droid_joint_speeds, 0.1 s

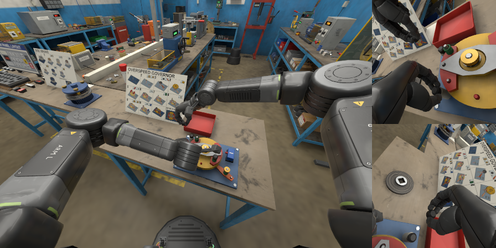R joints 105 22 -116 89 98 -34 11, 516 10 143, 0 0 -100, 57 82 0, 13, tips 15 33 124, 24 61 125, 6 61 125, -10 42 56, -22 42 51. L joints 81 15 -101 120 41 -103 116, 374 9 71, 3 4 -100, -98 -20 -4, 13, tips 15 -31 124, 24 -59 125, 6 -61 126, -10 -42 56, -22 -41 51. Torso joints 382. Base. Head 0 45. Camera 77 -1 576, 70 0 -71, 0 -100 0

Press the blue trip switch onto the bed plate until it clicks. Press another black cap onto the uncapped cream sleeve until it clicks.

[0.00, 0.00, 0.00, 0.00, 0.00, 0.00, 0.00, 1.00, 0.000, 0.000, 0.000, 0.000, 0.000, 0.000, 0.000, 0.000, 0.000, 0.000, 0.000, 0.000, 0.000, 0.000, 0.000, 0.00, 0.00, 0.00, 0.00, 0.00, 0.00, 0.00, 1.00, 0.000, 0.000, 0.000, 0.000, 0.000, 0.000, 0.000, 0.000, 0.000, 0.000, 0.000, 0.000, 0.000, 0.000, 0.000, 0.000, 0.000, 0.000, 0.00, 0.00, 0.00]
